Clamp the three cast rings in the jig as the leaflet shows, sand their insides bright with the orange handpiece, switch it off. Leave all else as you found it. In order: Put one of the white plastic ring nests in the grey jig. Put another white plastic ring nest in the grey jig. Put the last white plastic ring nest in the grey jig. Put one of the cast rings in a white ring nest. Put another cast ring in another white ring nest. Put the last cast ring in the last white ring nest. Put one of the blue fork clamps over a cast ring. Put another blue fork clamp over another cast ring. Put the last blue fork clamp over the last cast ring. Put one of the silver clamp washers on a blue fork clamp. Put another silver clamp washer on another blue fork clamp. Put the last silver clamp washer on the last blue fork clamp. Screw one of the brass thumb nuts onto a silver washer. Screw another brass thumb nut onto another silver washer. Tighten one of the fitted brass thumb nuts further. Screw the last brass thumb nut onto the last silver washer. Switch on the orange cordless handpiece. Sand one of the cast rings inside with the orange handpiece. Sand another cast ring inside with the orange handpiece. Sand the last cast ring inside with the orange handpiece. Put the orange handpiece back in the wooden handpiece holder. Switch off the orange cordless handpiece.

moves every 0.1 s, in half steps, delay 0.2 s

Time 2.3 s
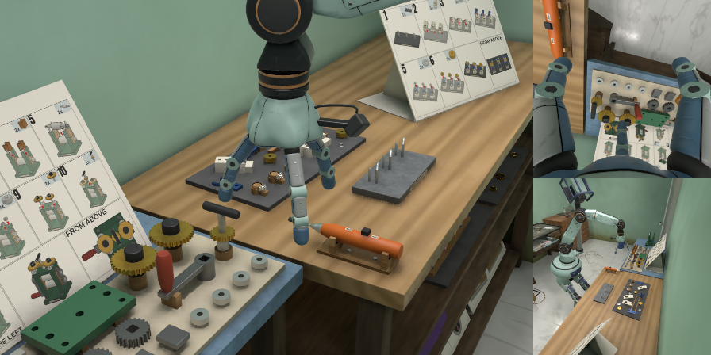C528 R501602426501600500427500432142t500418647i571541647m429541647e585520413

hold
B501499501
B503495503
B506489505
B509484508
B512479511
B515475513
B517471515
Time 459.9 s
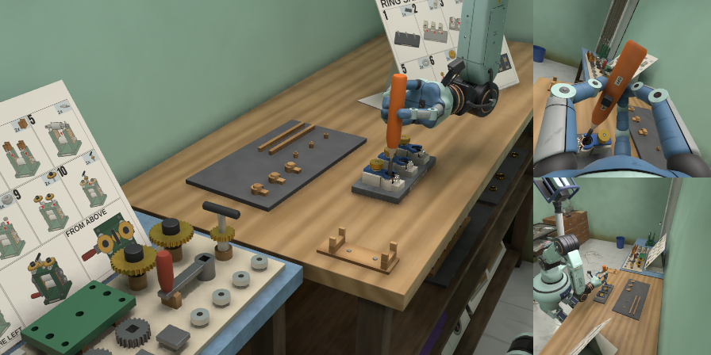C528 R549604513423486438437505577012t500470646i506503643m497503644e601526539

hold
R500500498500500502500
hold
R500498500502500502500
R500498500502500504500
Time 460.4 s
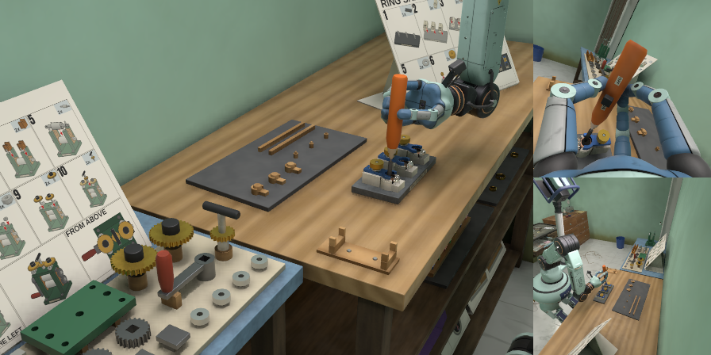C528 R549604513423486438437504578012t500470646i506503643m497503644e601527539

hold
hold
R500500500502500502500
hold
hold
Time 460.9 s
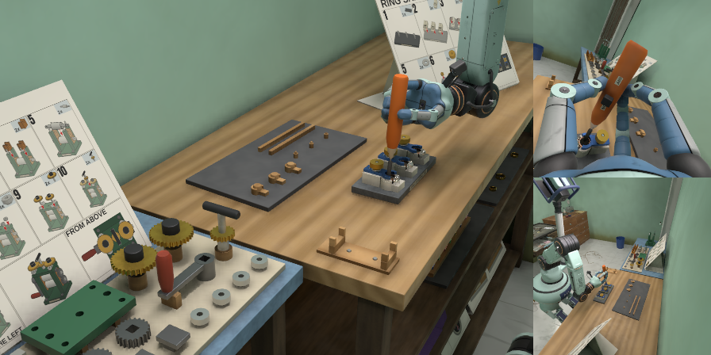C528 R549604513423485438437502578012t500470646i506503643m496503645e601527539

hold
R500498498502502502500
hold
R500500498502500502500
hold
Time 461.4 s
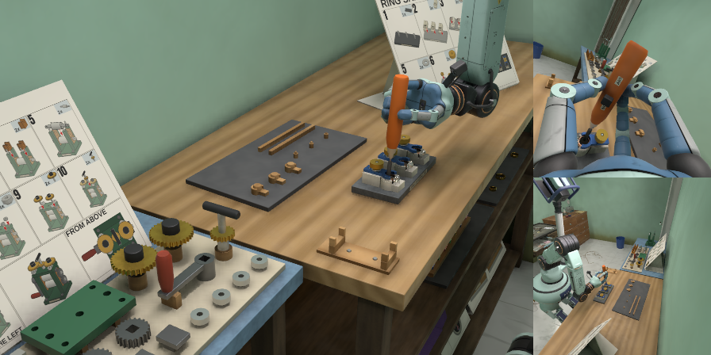C528 R549604513423486438437500578012t500469646i506503643m496503645e601526539

R498498500502500502500
hold
R500498500502500500500
R500500500502500500500
R500500500502500502500
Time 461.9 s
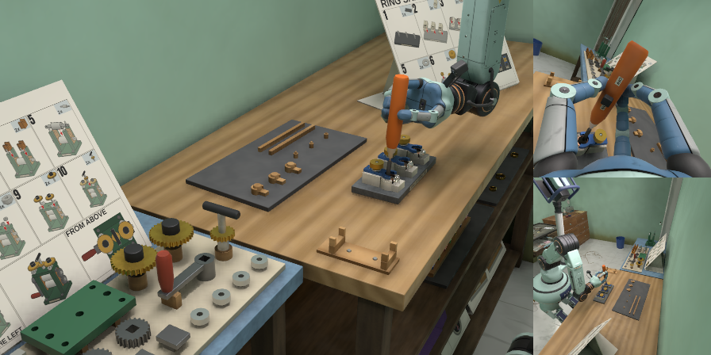C528 R549604513423487438438498578012t500469646i505503643m496503645e602526539

R500500498502500502500
hold
R500498500502502500500
R500498500504502500500
hold
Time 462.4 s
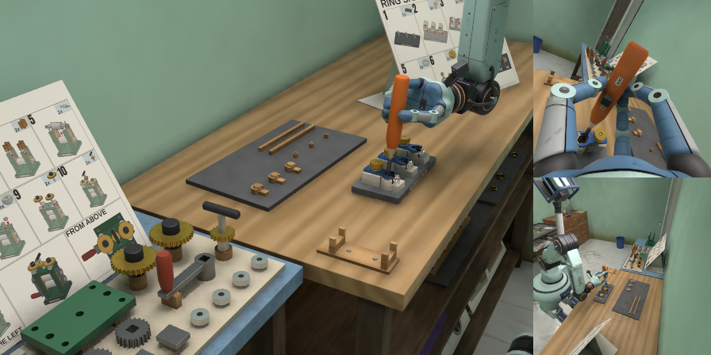C528 R549604513423488438437496578012t500469646i505503643m496503645e602525539

R498500500502500500500
R498500500502500500500
R500498500504500502500
R500498500504500502500
R500500500504500500500
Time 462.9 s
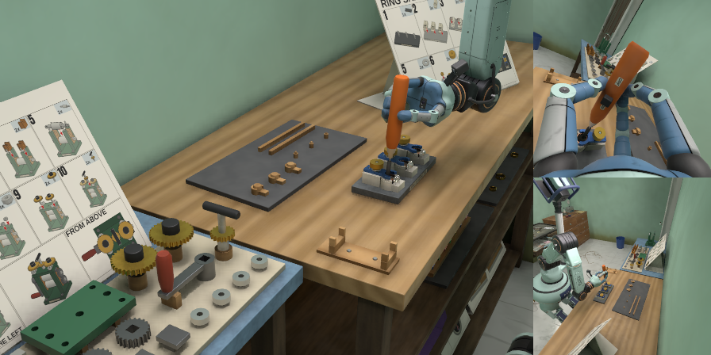C528 R549604513422490438438495578012t500469646i505503643m496503645e603524538

hold
R498498498502500500500
R498498500504500500500
R500500500
hold
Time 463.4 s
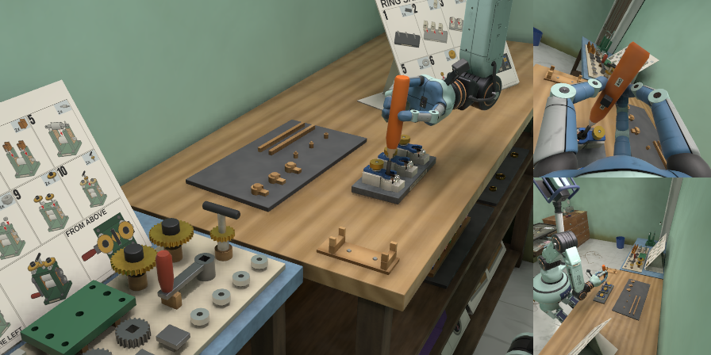C528 R549604512422492438438493578012t500469646i505503643m496503645e603523537

hold
hold
hold
R500498500502500500500
hold
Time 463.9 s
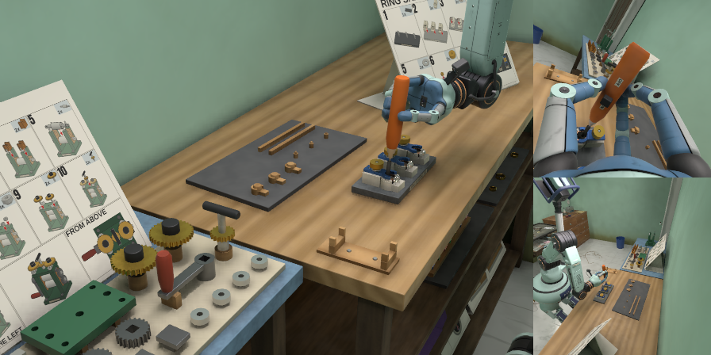C528 R549604512422493437438492578012t500469646i505503643m496503645e604522537

R498498500504502500500
R498498500504502498500
R500498498504500498500
R500500500504500498500
R500500500504500498500
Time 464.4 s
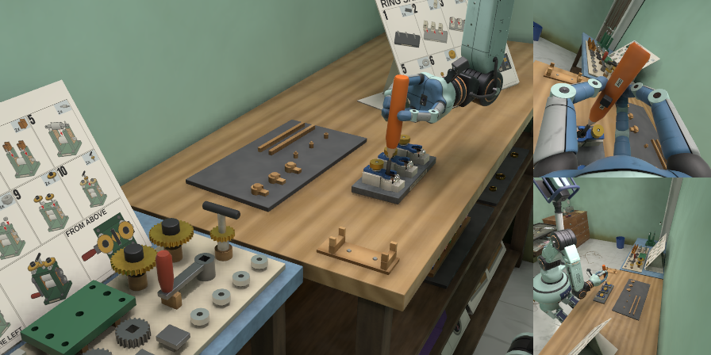C528 R549603512422496438438491578012t500469646i505503643m496503645e604520535

hold
R500498500504500500500
R498498500506500497500
hold
R500500500504500498500
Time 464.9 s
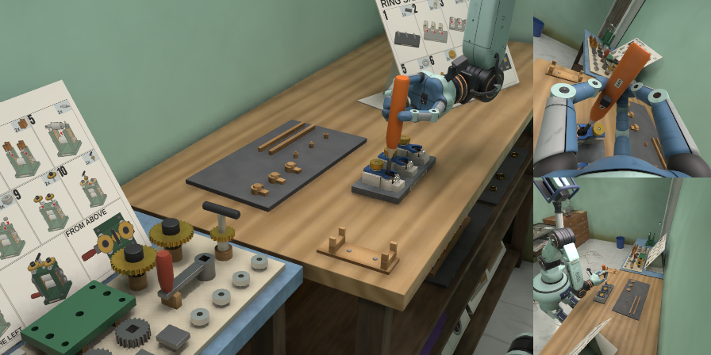C528 R549603512422499438438490578012t500469646i505503643m496503645e606519534

R500500500504500498500
R500498500504502496500
R500498500504502496500
R500498500504500498500
R498500500506500497500
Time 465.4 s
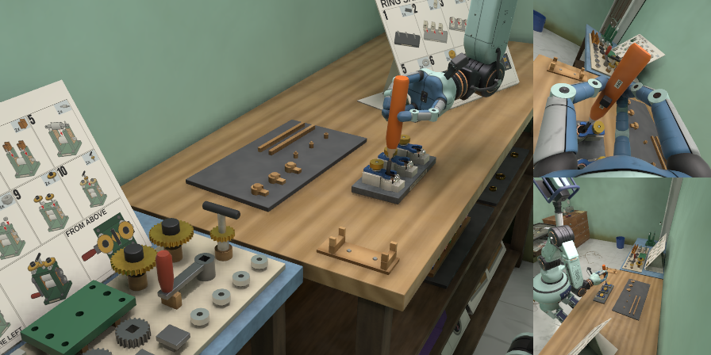C528 R549603512422504438438490578012t500469646i505503643m496503645e607516532

R498500500506500495500
R500498500504500496500
R500498500504500496500
hold
R500500500502500498500
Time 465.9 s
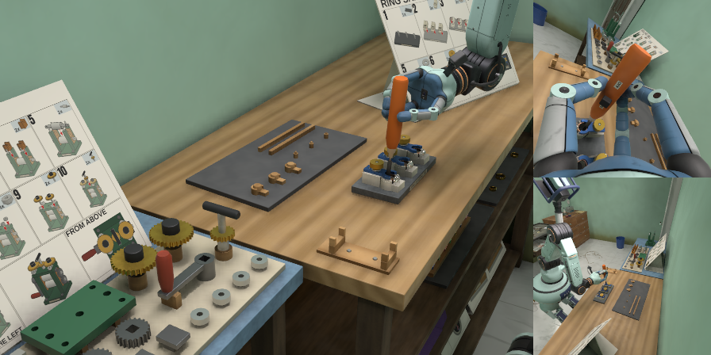C528 R549603512422509439438489578012t500469646i504503643m495503645e608514530

R500500500504500496500
R498498500504500496500
R500498500504500496500
hold
R500500500502502496500
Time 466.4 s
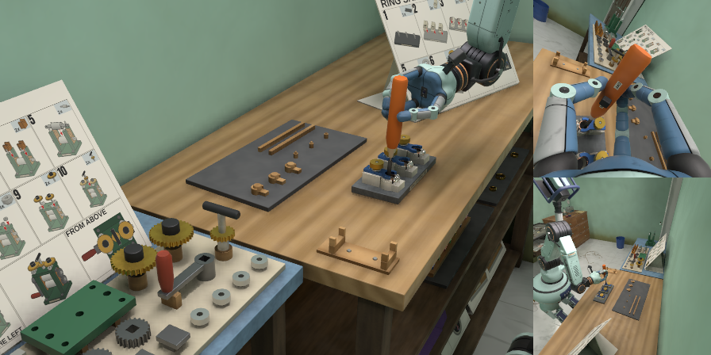C528 R549603512422513439438490577012t500469646i504503643m495503645e609512528

R498500500502502496500
R500498500502500496500
R500500500504500496500
R500500502504500496500
R500498500502500496500
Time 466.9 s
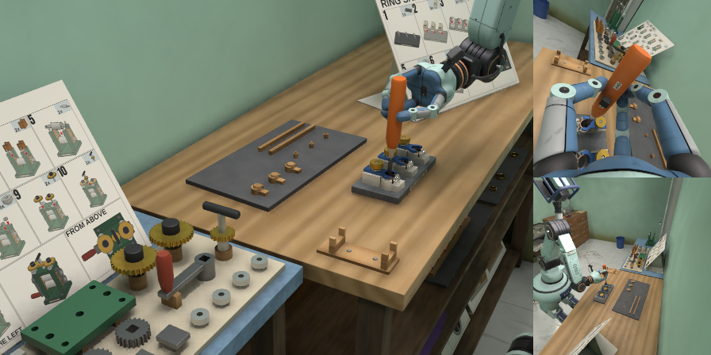C528 R548603512422517440438491578012t500469646i504503643m495503645e611510526

R500498500502500496500
R500500500502500496500
R500500502502500496500
hold
R500500500502500496500
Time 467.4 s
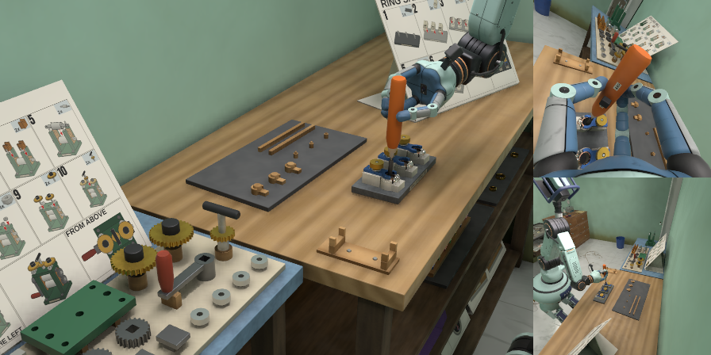C528 R548603512423521440438492578012t500469646i504503643m495503645e612508524

hold
hold
R500500502500500496500
hold
R500498500502500496500
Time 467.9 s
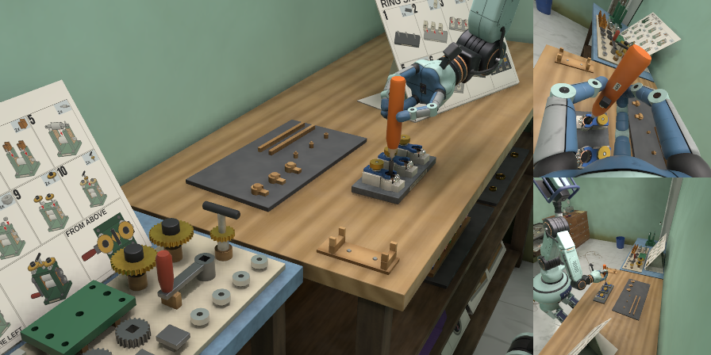C528 R548604512423523440437493578012t500469646i504503643m495503645e612508523

hold
R500500500500502498500
R500500502500502496500
R500500502500500496500
hold
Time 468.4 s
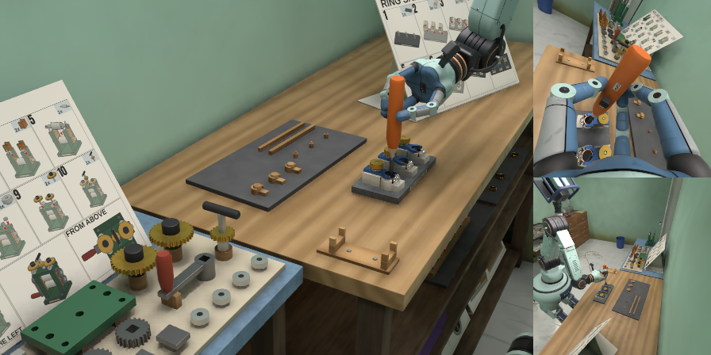C528 R548604512424525440438495578012t500469646i504503643m496503645e613507522

R500500500500500498500
hold
hold
hold
hold
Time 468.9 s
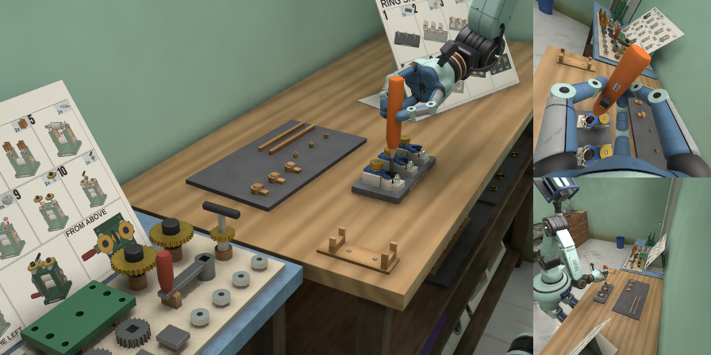C528 R548604512424526440438497578012t500469646i505503643m496503645e613506522

R502500502500500498500
hold
R500500500500500496500
hold
hold
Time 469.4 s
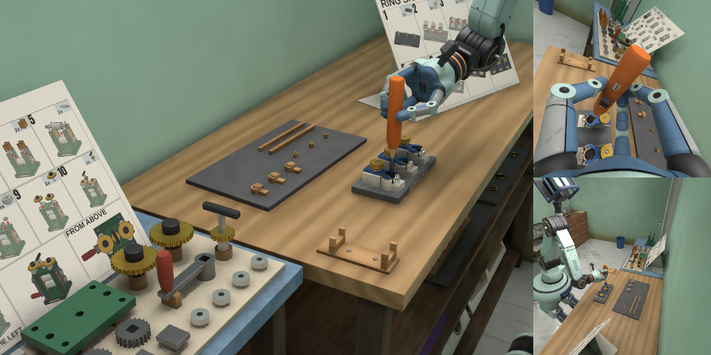C528 R548604512424526440438498578012t500469646i505503643m496503645e613506522

R500498502500500498500
hold
R500500500500500496500
hold
R502500500500500498500
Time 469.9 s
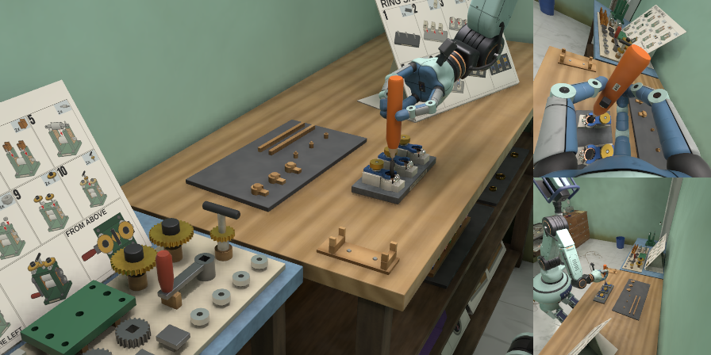C528 R548604512425527440438499578012t500469646i505503643m496503645e613506522

R502500502498500498500
hold
hold
R500500500500500498500
R500500500498500496500
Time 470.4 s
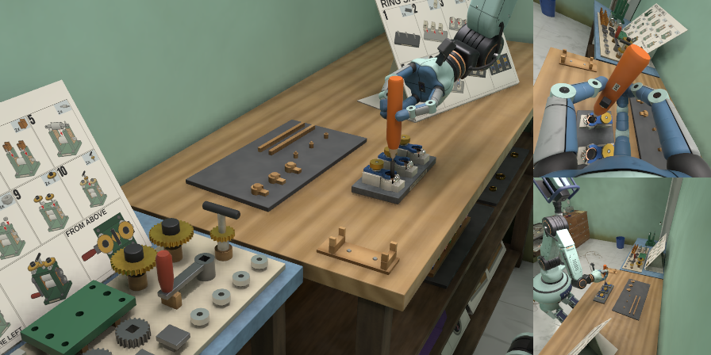C528 R548604512425527440438501578012t500469646i505503643m496503645e613506522

hold
hold
hold
R502500500498502498500
hold
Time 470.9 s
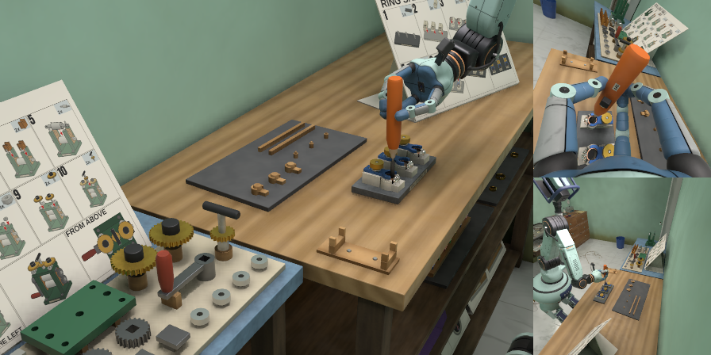C528 R548604512425527440438503578012t500469646i505503643m496503645e613506522

R500500502498500498500
hold
hold
R502500500498500498500
hold
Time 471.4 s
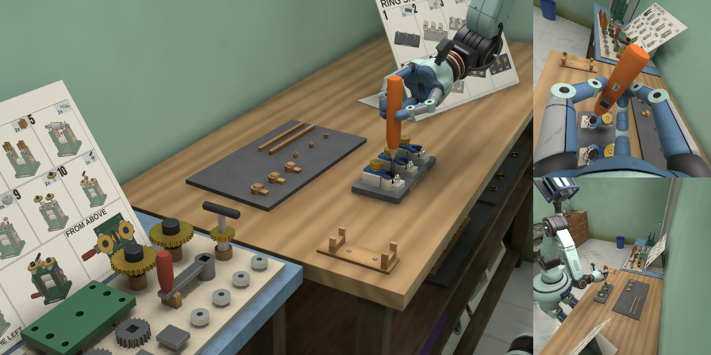C528 R548604512425527440438504579012t500469646i505503643m496503645e613507522

R502500500498500498500
hold
R500500500498500498500
hold
R500500502498500498500
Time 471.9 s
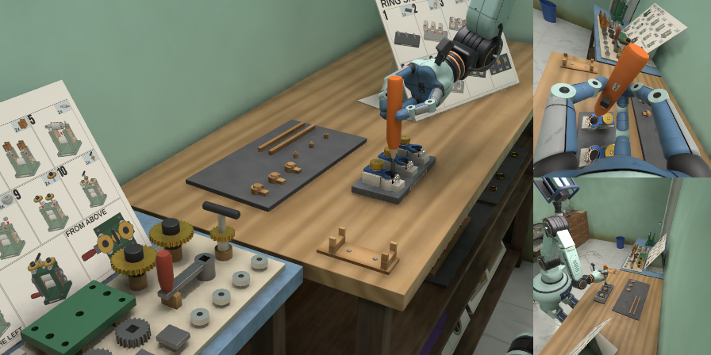C528 R548604512425526439438506578012t500469646i505503643m496503645e612507523

hold
R502498500498500498500
hold
R502500500498500498500
hold
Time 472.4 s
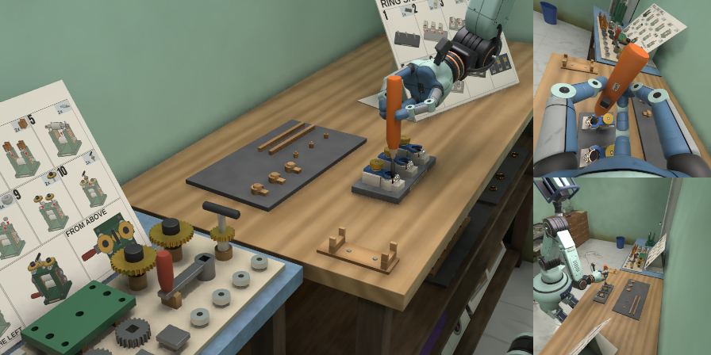C528 R548604512425525439438507578012t500469646i505503643m496503645e612507523

hold
R500500500498500500500
hold
R500500500498500498500
R502500500496500498500
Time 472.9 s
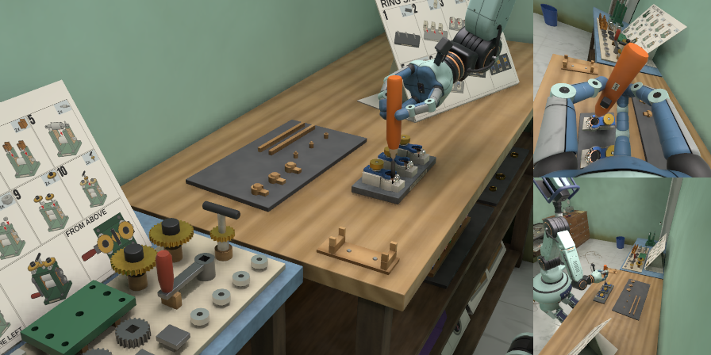C528 R548604512425525439438508578012t500469646i505503643m496503645e612508524

hold
hold
R500500500498500498500
hold
R502500500498502500500
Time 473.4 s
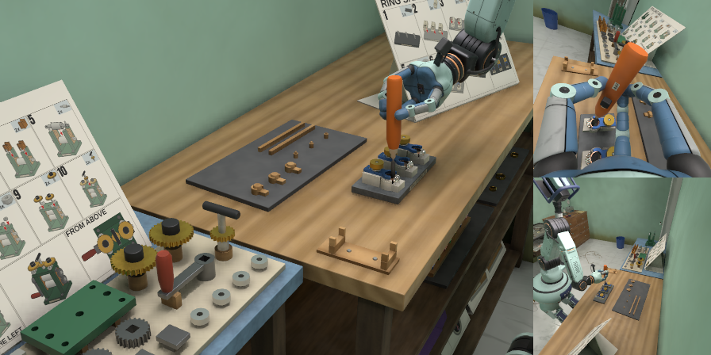C528 R548604512425523438438510578012t500469646i505503643m496503645e611508524

R502500500496502500500
hold
hold
hold
hold
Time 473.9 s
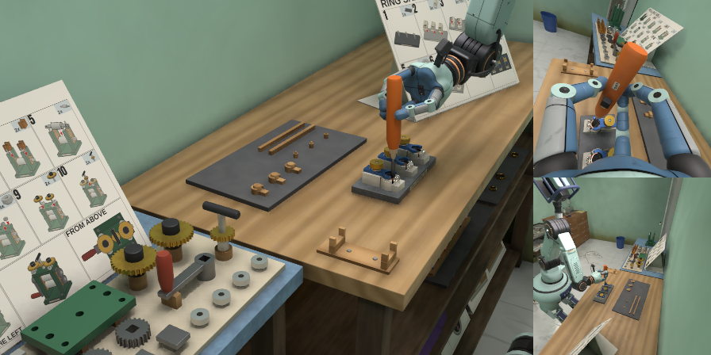C528 R548604512424521438439511579012t500470646i505503643m496504645e611509525

hold
R502500500498500500500
R502500500496500500500
hold
R500500502498500498500
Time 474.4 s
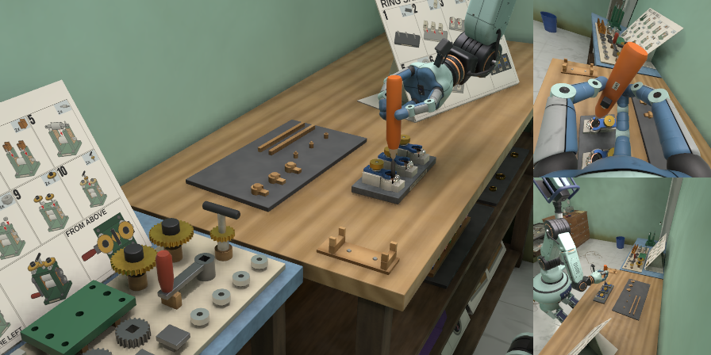C528 R548604512424521438439511578012t500470646i505503643m496504645e611509525

R500500500496500498500
R502500500496500500500
hold
R502500500498500500500
R500500500496500500500
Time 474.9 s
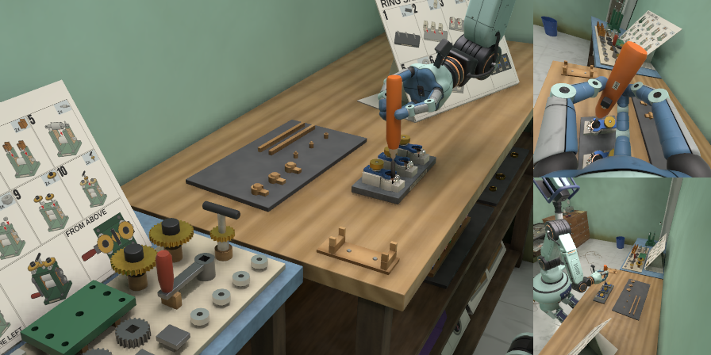C528 R548604513424519438439513578012t500470646i506503643m497504645e610510526

R500500500496500500500
R500500500496500500500
hold
R502500500496500500500
hold
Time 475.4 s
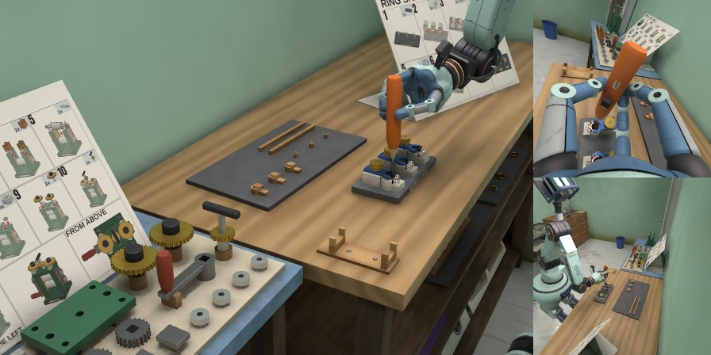C528 R548604513424517437439513578012t500470646i506503643m497504645e609512528

R500500500496500500500
R500500500496500502500
R502500500496500502500
R502500500496500500500
R502500500496500500500
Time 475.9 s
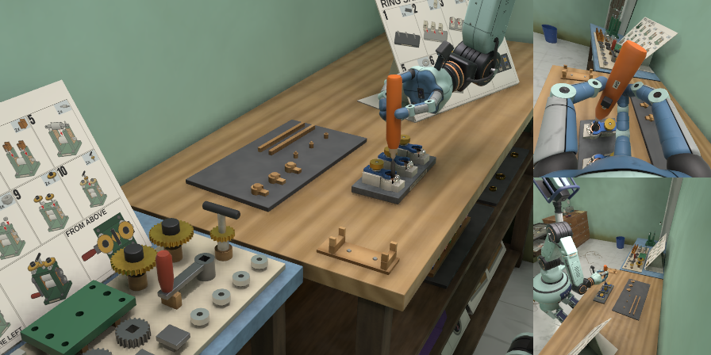C528 R548604513424514437439514578012t500470646i506503643m497504645e609513529

R500500500496500502500
R500500500496500502500
R502502500496500502500
R502500500496502502500
R502500500496502504500
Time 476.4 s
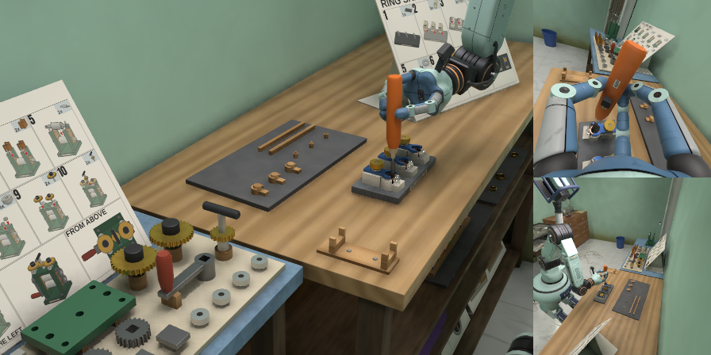C528 R548604513423510437438514577012t500470646i506503643m497504644e608515531

R502500498499500510500
R502498498504500516500
R502496498511500511500
R502492498517500504500
R502476498
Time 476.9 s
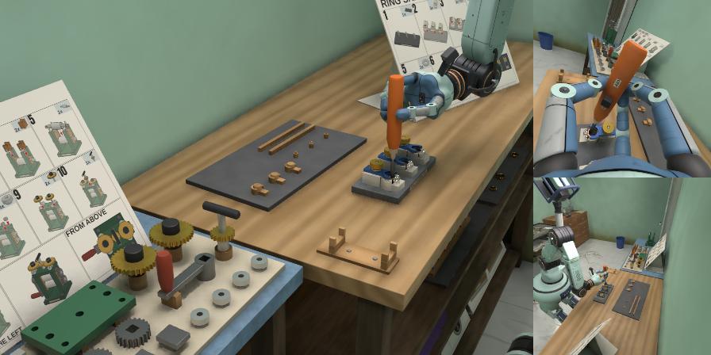C528 R548604513422503437438509578012t500470646i506503643m497503645e606517533

R499458494506496499500
R489448475524480499500
R481452452546460499500
R473474430564444497500
R469504419574436498500
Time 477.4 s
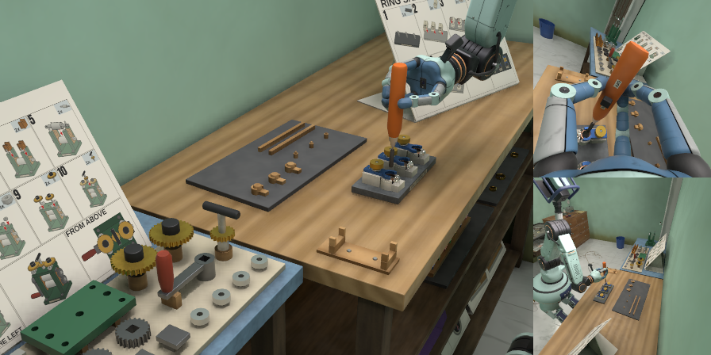C528 R548597510426511434433497574012t500469646i505503643m496503645e611509524

R467532415578434500500
R467552413580432500500
R467564413578432498500
R469568411580432498500
R469568411578434500500
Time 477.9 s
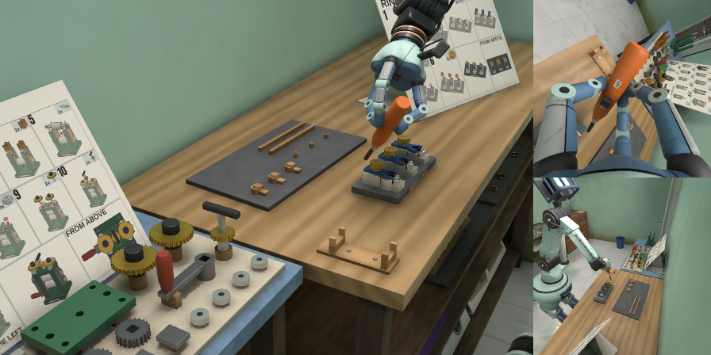C528 R541602488470562428406467510012t500469646i505503643m496503645e613500505

R468568409578434500500
R470572407576436500500
R473570410572438500500
R479556430559450502500
R487540453542466502500
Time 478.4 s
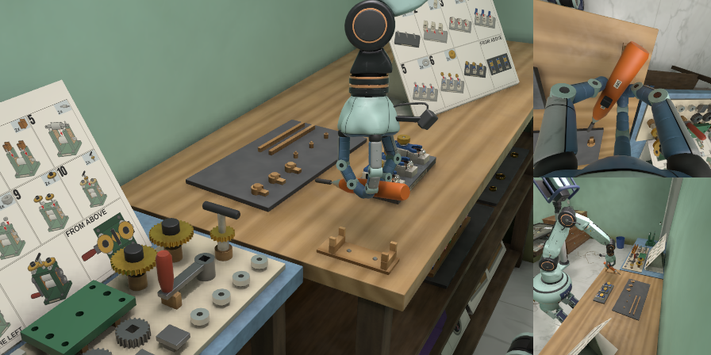C528 R534622465502598482425489435012t500469646i505503643m496503645e599505487

R496520478522484500500
R502506496508496499500
hold
R502500502
hold
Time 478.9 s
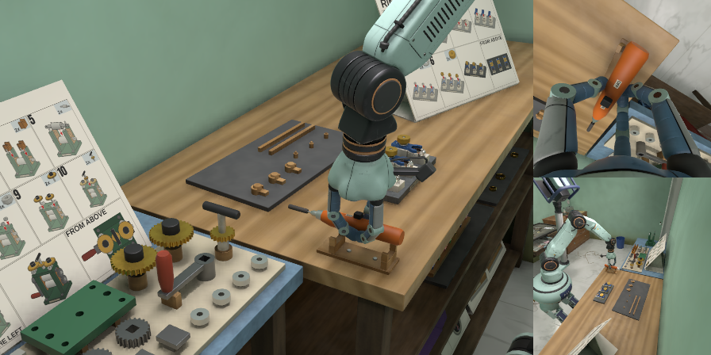C528 R530631455502599515446514417012t500469646i505503643m496503645e589513473

hold
hold
hold
hold
hold
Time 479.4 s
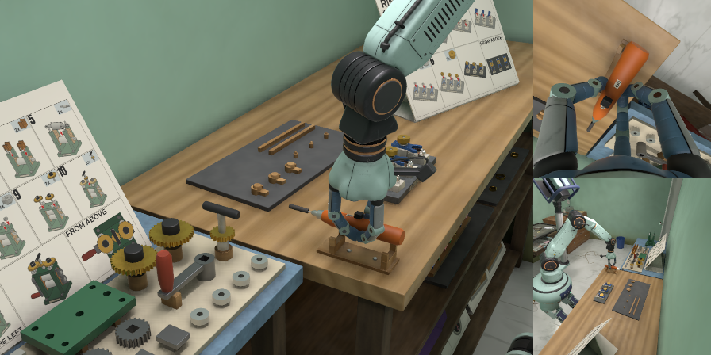C528 R530632455502599515446514417012t500469646i505503643m496503645e589513473

hold
hold
hold
hold
hold
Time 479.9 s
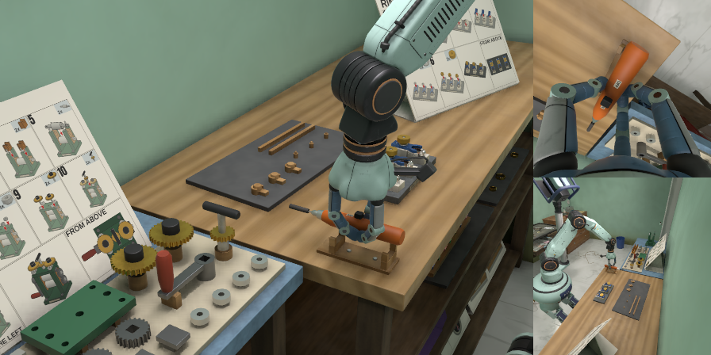C528 R530632455502599515446514417012t500469646i505503643m496503645e589513473

hold
hold
hold
hold
hold
